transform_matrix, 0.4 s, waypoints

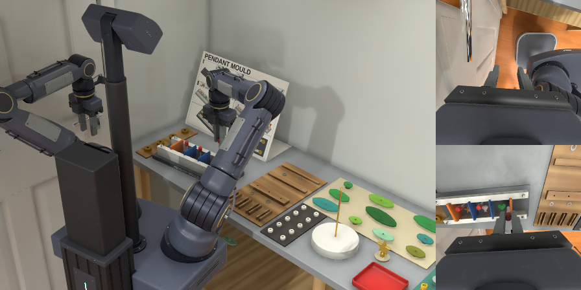R 472 20 137, -1 -1 -100, -8 -100 1, 13. L 183 342 213, 0 0 -100, -9 -100 0, 40. Camera -1077 -991 1236, 71 47 -52, 55 -84 0
right matrix: 0.997 -0.083 -0.005 0.472 -0.083 -0.997 -0.005 0.020 -0.005 0.005 -1.000 0.137; gripper: 0.013
left matrix: 0.996 -0.086 0.001 0.183 -0.086 -0.996 0.001 0.342 0.001 -0.001 -1.000 0.213; gripper: 0.040

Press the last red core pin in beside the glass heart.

right matrix: 0.997 -0.082 0.000 0.476 -0.082 -0.997 0.000 0.046 0.000 0.000 -1.000 0.105; gripper: 0.000
left matrix: 0.996 -0.086 0.000 0.183 -0.086 -0.996 0.000 0.342 0.000 0.000 -1.000 0.213
